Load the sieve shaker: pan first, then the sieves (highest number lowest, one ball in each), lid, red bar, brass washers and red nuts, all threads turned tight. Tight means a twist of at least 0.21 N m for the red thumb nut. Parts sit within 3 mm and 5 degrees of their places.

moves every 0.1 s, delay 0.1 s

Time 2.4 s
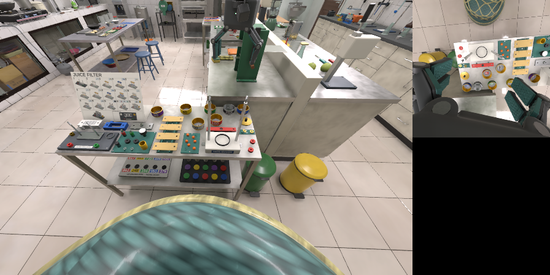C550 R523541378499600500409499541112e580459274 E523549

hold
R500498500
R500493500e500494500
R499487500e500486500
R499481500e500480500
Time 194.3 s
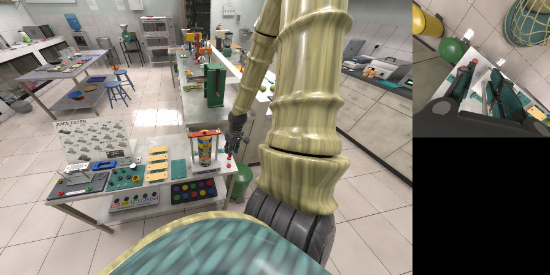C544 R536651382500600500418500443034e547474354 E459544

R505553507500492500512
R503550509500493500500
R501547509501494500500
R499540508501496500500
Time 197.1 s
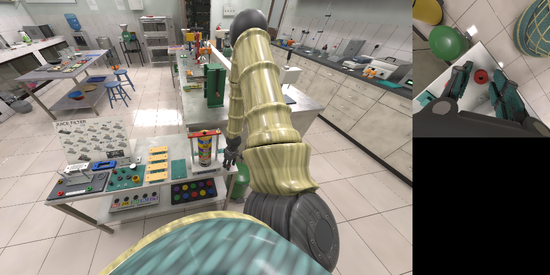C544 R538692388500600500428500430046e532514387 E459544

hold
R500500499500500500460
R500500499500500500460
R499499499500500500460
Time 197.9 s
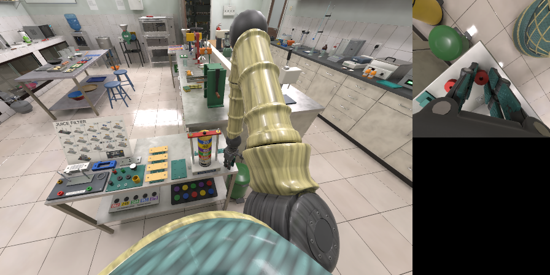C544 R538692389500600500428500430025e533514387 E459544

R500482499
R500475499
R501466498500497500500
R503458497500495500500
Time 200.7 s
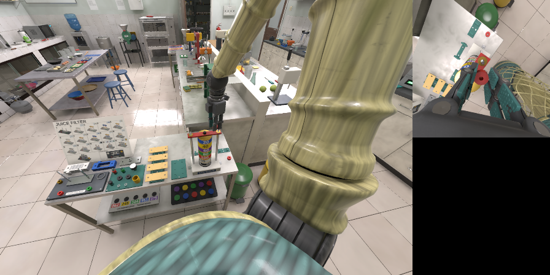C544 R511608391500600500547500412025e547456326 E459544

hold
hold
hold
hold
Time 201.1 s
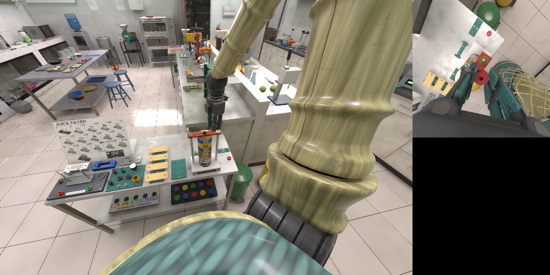C544 R510608391500600500548500412025e548456327 E459544

hold
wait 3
R502500501
R504500502
R505500502
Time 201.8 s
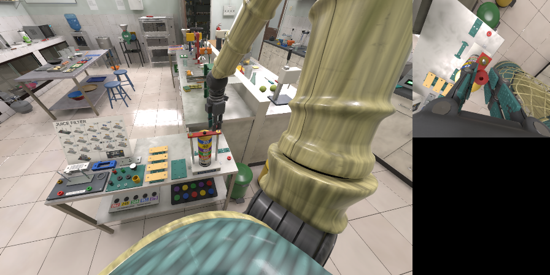C544 R511609392500600500548500412025e548456327 E459544

R505500502
R505500502
R505500502
R504501502
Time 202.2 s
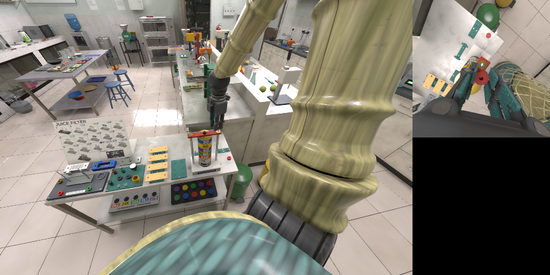C544 R513609393500600500548500412025e549457327 E459544

R504501502
R504502502
R504502502
R505502502
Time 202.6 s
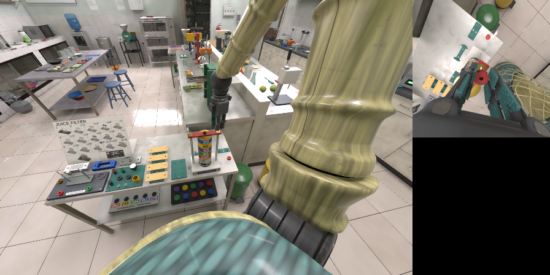C544 R515609394500600500548500412025e551457328 E459544

R503503501
R501504500
R500505500
R500506500
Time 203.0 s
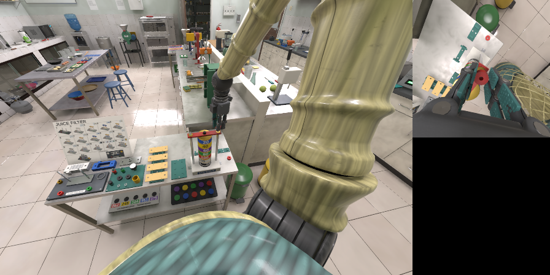C544 R516611394500600500548500412025e551458330 E459544

R500500500
R500498499
hold
hold
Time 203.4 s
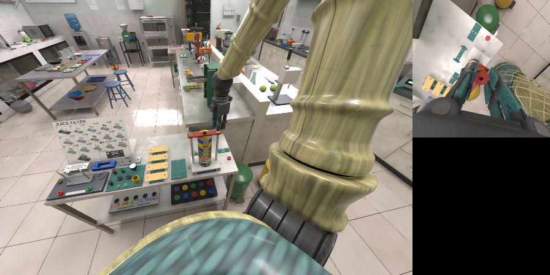C545 R516611394500600500548500412025e551458329 E459544

hold
hold
hold
R500499500
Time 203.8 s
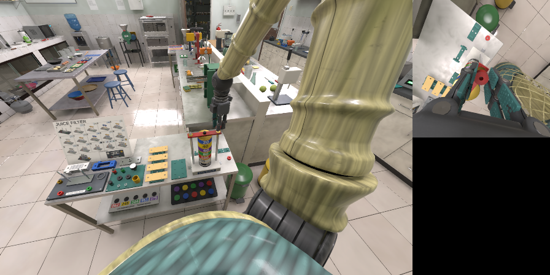C544 R516611394500600500548500412025e551458329 E459544

R499498500
hold
R499500499
R500503499
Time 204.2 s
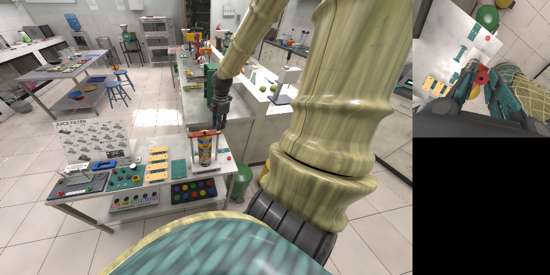C544 R516610394500600500548500412025e551458329 E459544

R500505499
R500500500
hold
hold
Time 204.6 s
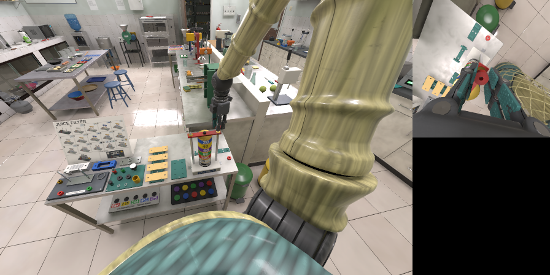C544 R516611394500600500548500412025e551458330 E459544

hold
hold
hold
hold
R500499500
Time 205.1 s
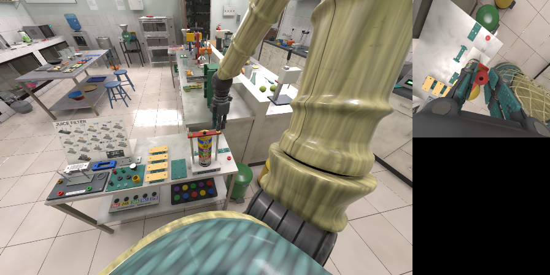C544 R516611394500600500548500412025e551458330 E459544

R500498500
hold
hold
R499502500
R499504500
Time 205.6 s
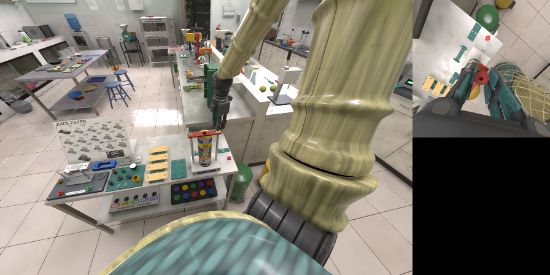C544 R516610395500600500548500412025e551458329 E459544

R500505499
R500506499
R500506499
R500506499
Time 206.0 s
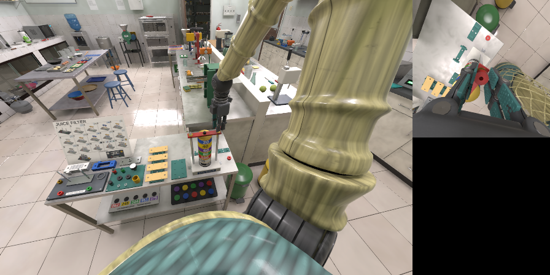C544 R516613395500600500548500412025e550459331 E459544

R500505499
R500505499
R500499499500500500500
hold
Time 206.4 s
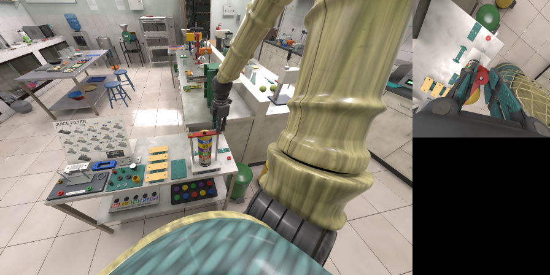C544 R516615395500600500548500412025e550459332 E459544

hold
hold
hold
hold
R499499499500522500500
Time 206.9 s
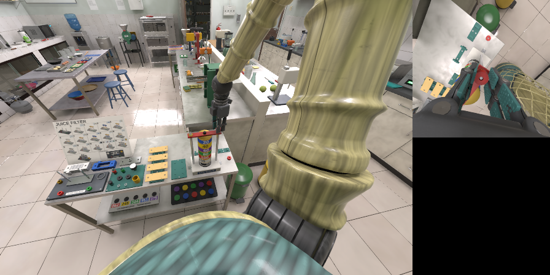C544 R516614395500600500548500412025e550459332 E459544

R499499499500544499500
R499499499500553499500
R499499499500553499500
R500499499500553499500
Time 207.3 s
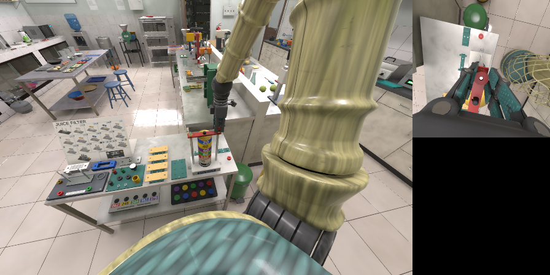C544 R516614395499600500498500400025e538458330 E459544

R500499499500554499500e449500491
R500499499499554498500
R500499499499554498500
R500499499500553499500
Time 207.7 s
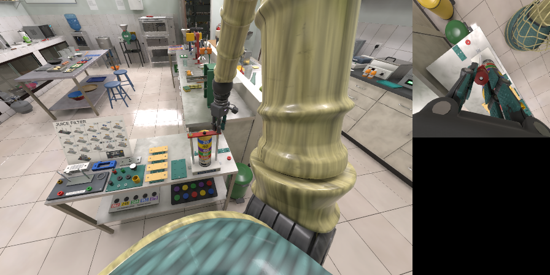C544 R516615395499600500427500431025e519458327 E459544

R500499499500553499500
R500499499500553499500
R500499499500554498500e445516491
R500499499499553499500
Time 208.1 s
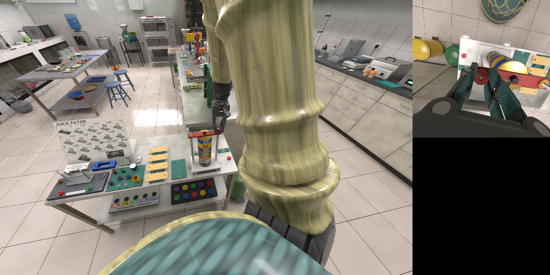C545 R516615395499600500400499504025e500461324 E459544

R500499499500554499500
R500499499500553498500e444525493
R500499499499553498500
R500499499499553498500
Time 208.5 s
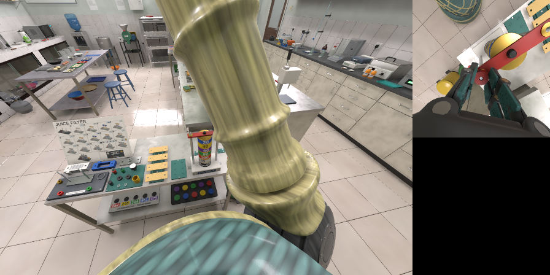C545 R516615395499600501433499574025e479469321 E459544

R500499499499553498500e453531494
R500499499499550498500e465525496
R500499499500547499500e484512498
R500499499500544499500e497502500
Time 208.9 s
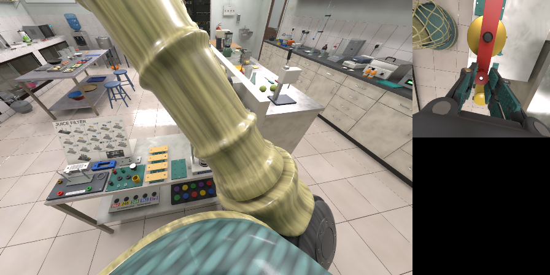C545 R516615395500600500504500600025e462479320 E459544

R501499499500544499500e501499500
R500499499500539500515e500500499
R500499499500522500500
R500499499500507499500
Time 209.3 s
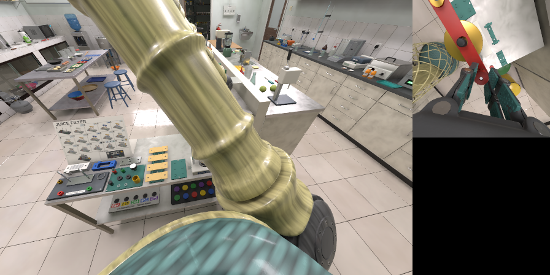C544 R516615395499600500562500578027e462480320 E459544

hold
R500500500500493500500
R500500500500473500500
R501500499499455500500
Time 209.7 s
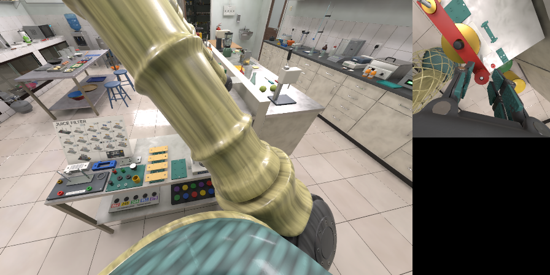C544 R516615395500600500564500577040e461480320 E459544

R501500499499447501500
R500499500500447501500
R499499500500446501500
R499500499500447500500
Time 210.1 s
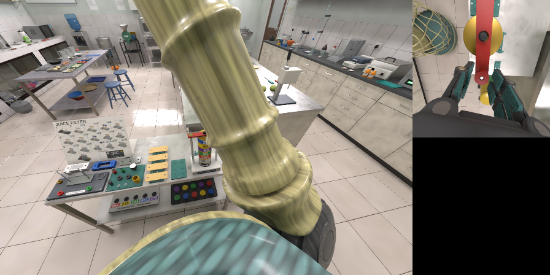C544 R516615395500600500497500600040e478469321 E459544

R500500499500447500500
R500500500500447501500
R500499500500446501500
R500499500500446500500
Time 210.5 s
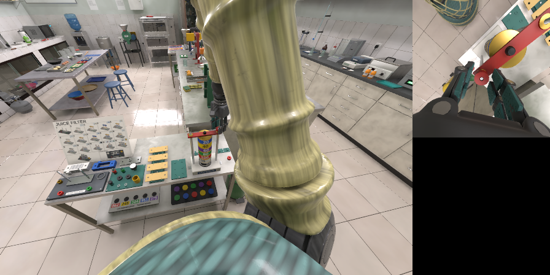C544 R516615395500600500427500568040e499461324 E459544

R499499499500447500500
R499500499499447500500
R500500500499447500500
R500500500500446501500
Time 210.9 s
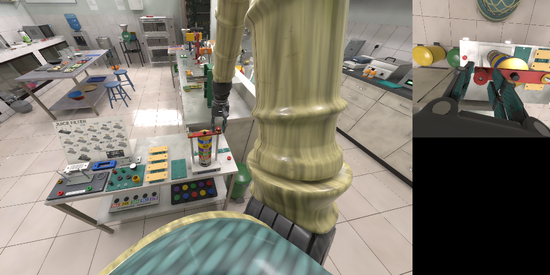C544 R516615394500600500400500495040e519458327 E459544

R500500499500447501500e542500508
R500500499500447500500
R499499500500447500500
R499500500500447500500
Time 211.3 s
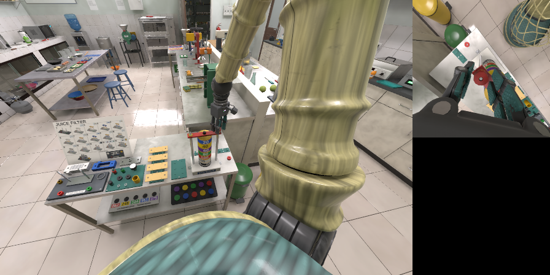C544 R516615394500600500435500424040e537458330 E459544

R501500500500447500500
R500500500499447501500
R499499500499446501500
R500500500500447500500
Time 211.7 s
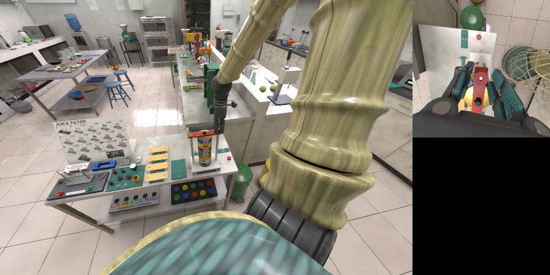C544 R516615395500600500508500400040e557461334 E459544

R500500499500449500500e536515508
R499500499500449500500e521509505
R499499499500449500500e507503502
R499499499500449500500e500500500
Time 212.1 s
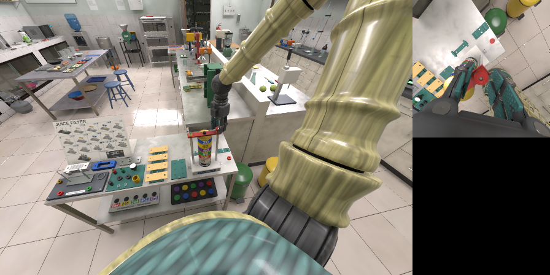C545 R516615394500600500576500435040e572467337 E459544

R499500499500449501500e499500500
R500500500499451501500e499500500
R500500500500468500500
R499500500500488500500
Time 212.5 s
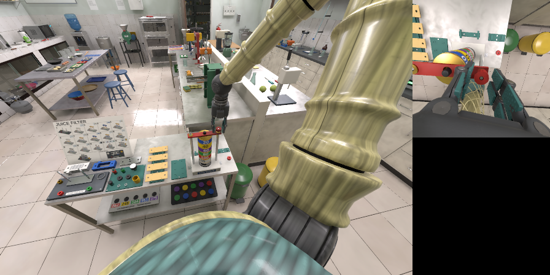C544 R516615394500600500600500504040e572467338 E459544

R499499499500498500500
hold
R500500499500500500460
hold
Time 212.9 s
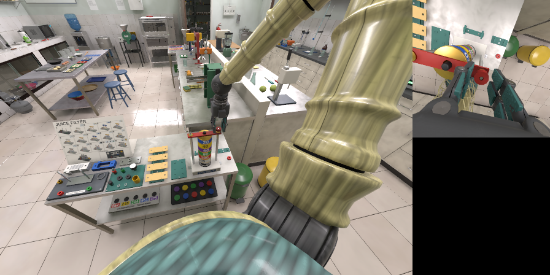C544 R516615394500600500599500516040e573467338 E459544

hold
hold
R499499500500503500500
R499499500500521500500
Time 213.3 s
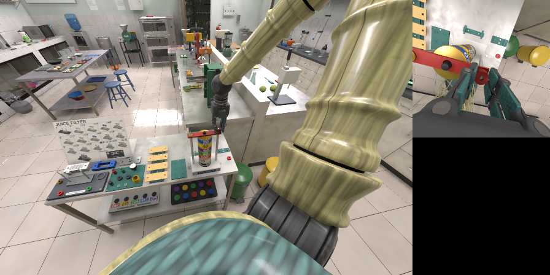C544 R516615394500600500599500516025e573468338 E459544

R499500500500541500500e459483490
R499500500500552499500
R499500499501555499500
R500500499501555499500
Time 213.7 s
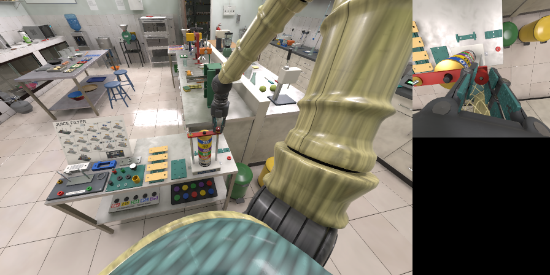C544 R516615395499600500594500466025e560462335 E459544

R500499499500556499500
R500499499500556499500
R500499499500555498500
R500499499500555498500e448497491
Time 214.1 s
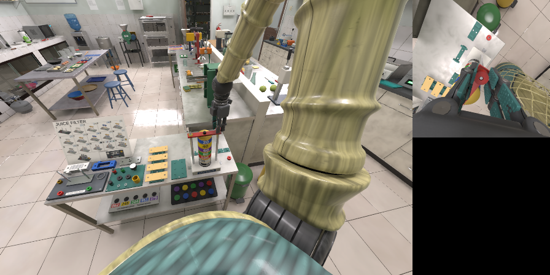C544 R516615395499600500539501408025e541458330 E459544

R500499499499554498500
R500499499499554499500e450502492
R500499499500554499500
R500499499499555499500
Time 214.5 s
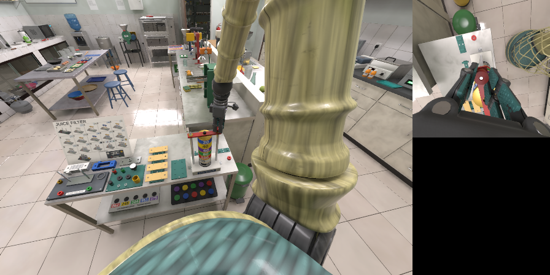C544 R516615395499600500460500408025e521457327 E459544

R500499499499555499500
R500499498499555498500
R500499498500554499500e445515492
R500499498500555499500
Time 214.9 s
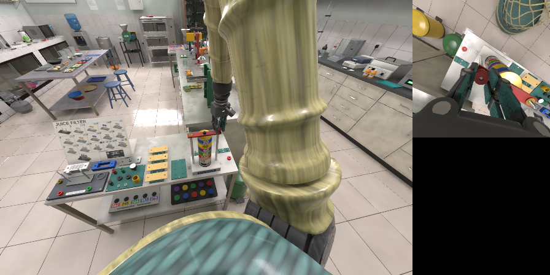C545 R516615395499600500406499467025e501461324 E459544

R500499498499555498500
R500499498499555499500
R500499498499555499500
R500499498499554498500e449530494
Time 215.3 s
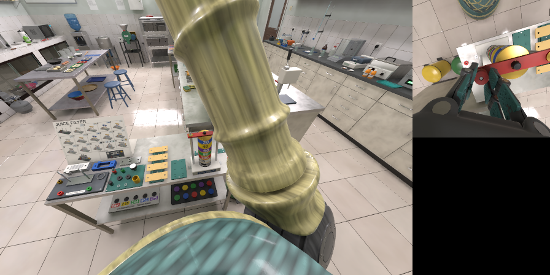C545 R516615395499600501412499547025e480469322 E459544

R500499498499553498500
R500499499499550498500
R500499499499547499500e481514498
R500499499500546499500e497502499
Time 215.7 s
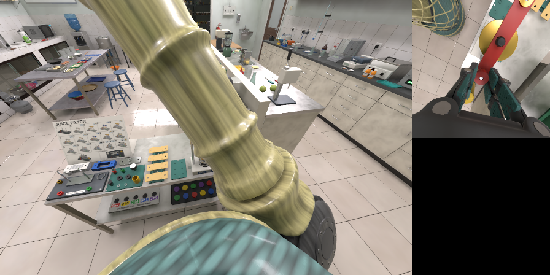C545 R516615395499600500470499596025e462480320 E459544

R500499499500546499500e501499500
R500499499499542500515e499500500
R500499499500525500500
hold
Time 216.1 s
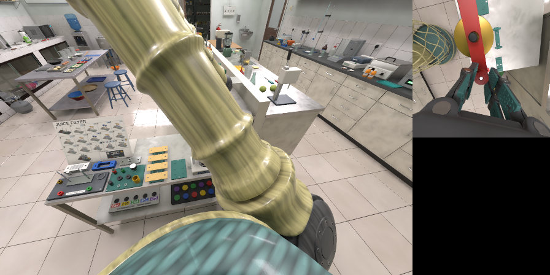C544 R516615395500600500536500593025e461481320 E459544

hold
R500500500499495500500
R500500500499476500500
R500500499500456500500
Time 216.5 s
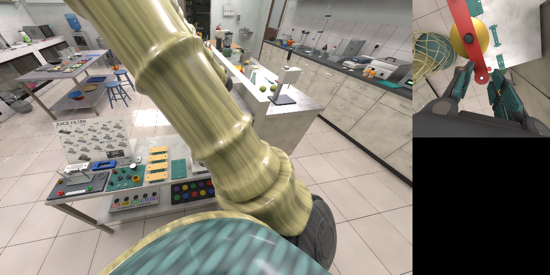C544 R516615395500600500540500592040e461481320 E459544

R501499499500447500500
R501499499500446500500
R499500500500446501500
R499500500500446501500
